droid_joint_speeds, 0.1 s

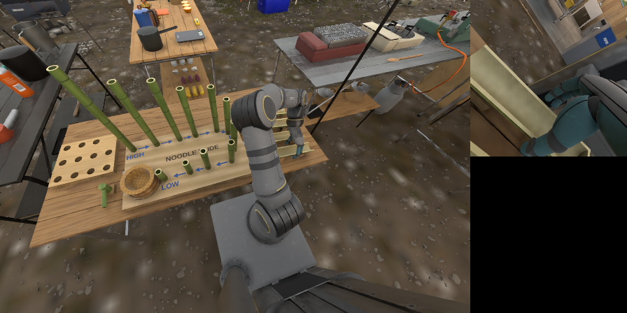R joints -12 46 -60 101 16 87 123, 303 -214 72, 0 14 -99, -100 0 0, 63, tips 12 2 105, 18 77 105, 3 77 106. Torso joints 416. Base. Head -17 59. Camera 5 138 653, 50 -15 -86, -29 -96 0

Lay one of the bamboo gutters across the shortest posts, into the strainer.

[0.00, 0.00, 0.00, 0.02, 0.01, -0.02, 0.00, 0.22, 0.000, 0.000, 0.000, 0.000, 0.000, 0.000, 0.000, 0.000, 0.000, 0.000, 0.000, 0.000, 0.00, 0.00, 0.00]
